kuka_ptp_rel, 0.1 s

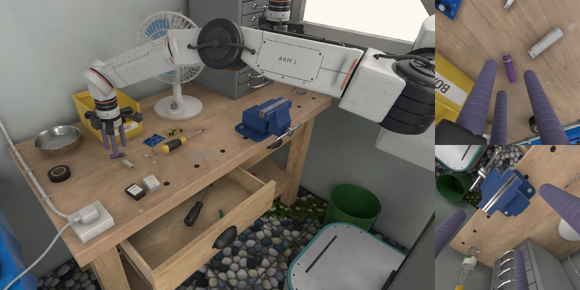R joints 137 11 59 99 111 84 -138, 511 50 440, 0 0 -100, 0 100 0, 116. L joints 100 15 -25 36 45 -76 56, 767 521 197, 3 2 -100, -90 44 -2, 46. Torso joints 639. Camera -23 814 763, 58 -57 -58, -69 -72 1

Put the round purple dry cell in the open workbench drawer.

L: PTP_REL {A1 -0.57, A2 0.06, A3 0.14, A4 0.00, A5 -0.02, A6 0.93, A7 -0.23}
